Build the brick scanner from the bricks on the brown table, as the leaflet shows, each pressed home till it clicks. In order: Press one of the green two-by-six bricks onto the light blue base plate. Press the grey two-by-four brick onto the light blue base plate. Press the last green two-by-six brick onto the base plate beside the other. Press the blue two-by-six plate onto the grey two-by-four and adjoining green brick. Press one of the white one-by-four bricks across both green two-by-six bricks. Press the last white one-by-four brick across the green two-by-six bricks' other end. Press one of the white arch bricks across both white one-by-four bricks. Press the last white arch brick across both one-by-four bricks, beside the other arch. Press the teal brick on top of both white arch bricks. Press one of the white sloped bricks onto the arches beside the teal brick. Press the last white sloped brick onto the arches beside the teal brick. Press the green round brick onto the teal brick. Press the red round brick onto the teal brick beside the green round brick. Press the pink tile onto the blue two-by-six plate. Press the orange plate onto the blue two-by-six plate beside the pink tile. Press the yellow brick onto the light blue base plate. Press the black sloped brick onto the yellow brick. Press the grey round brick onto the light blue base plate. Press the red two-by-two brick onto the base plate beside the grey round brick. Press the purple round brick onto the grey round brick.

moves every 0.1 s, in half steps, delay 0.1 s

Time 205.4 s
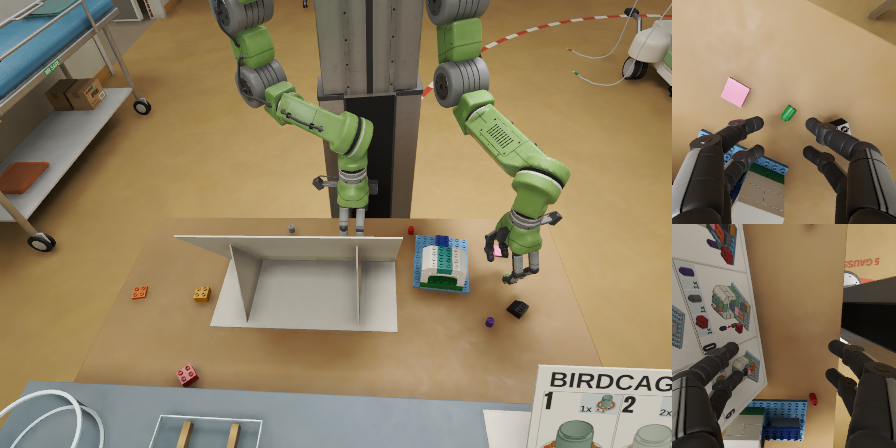C547 R502680420500600500513500599100t519442647i518558646m482558647r482442646e451615477 L585689391500600500535500406046t519531647i518469647m482469647r482531647e564616464

L500496503500414500500
L502496501500414500500
L502496501500414500500
L499498502500414500500
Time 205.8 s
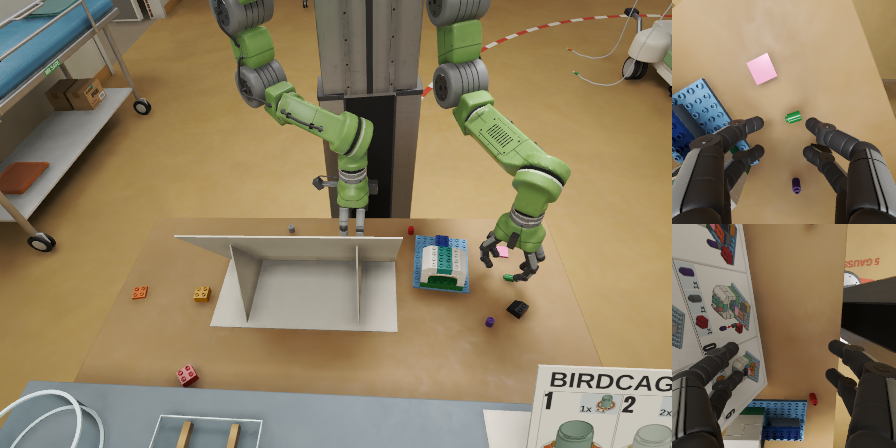C547 R502680420500600500513500599100t519442647i518558646m482558647r482442646e451615477 L585688391500600500583500445046t519531647i518469647m482469647r482531647e564617464

L499496502500414500500
L500496503500414500500
L502496501500416500500
L500498500500416500500
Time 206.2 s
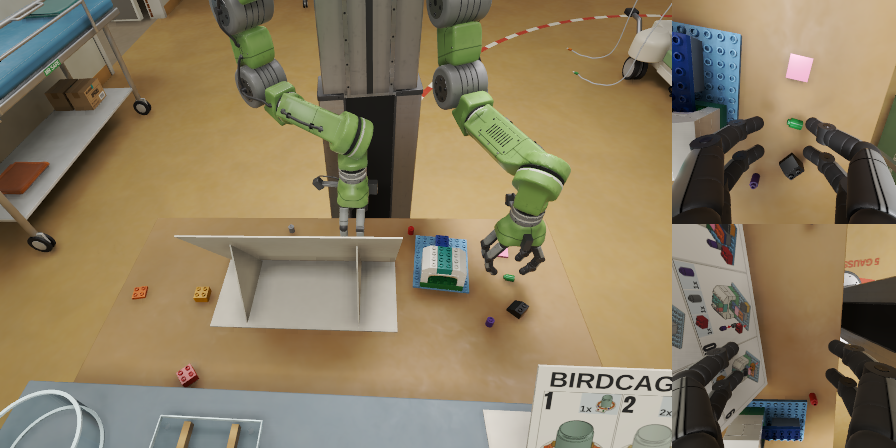C547 R502680420500600500513500599100t519442647i518558646m482558647r482442646e451615477 L585688391500600500600500503046t519531647i518469647m482469647r482531647e564618465

L499498502500414500500
L500496503500414500500
L500496503500414500500
L502496501500416500500
